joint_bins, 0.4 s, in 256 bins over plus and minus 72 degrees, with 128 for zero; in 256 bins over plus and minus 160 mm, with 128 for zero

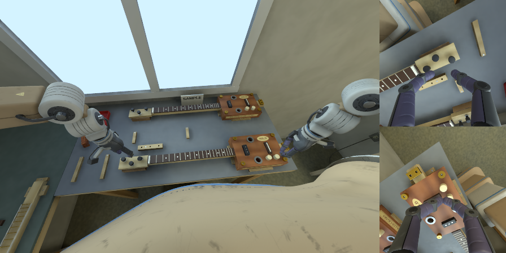R joints 82 94 -104 131 -73 -14 -14, 183 -462 124, 0 0 -100, -75 66 0, 0, tips 0 -7 145, 0 7 146. L joints 92 27 -111 109 -70 -5 49, 341 207 123, 0 0 -100, 52 85 0, 33, tips 0 25 146, 0 -24 147. Torso joints 648. Base. Head -14 57. Camera 82 -19 644, 52 -13 -84, -25 -97 0

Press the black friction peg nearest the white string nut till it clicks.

128 128 128 128 128 128 128 0 128 128 128 128 128 128 125 115 128 125 129 126 138 65 128 128 128 128 129 128 129 128 128 128 128 128
